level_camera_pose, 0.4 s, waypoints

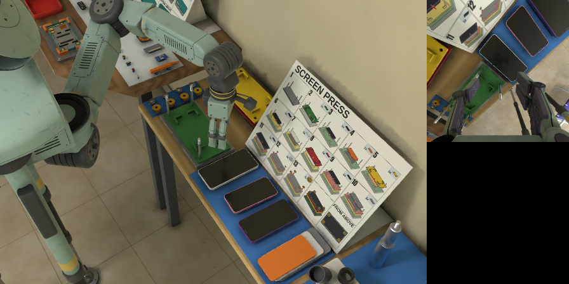R 16 957 831, -1 100 0, -28 0 -96, 73. Camera 1099, -1 77 64, 100 1 0
R504739458499600500472500404073

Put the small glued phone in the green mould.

R516747438500600500522500403073
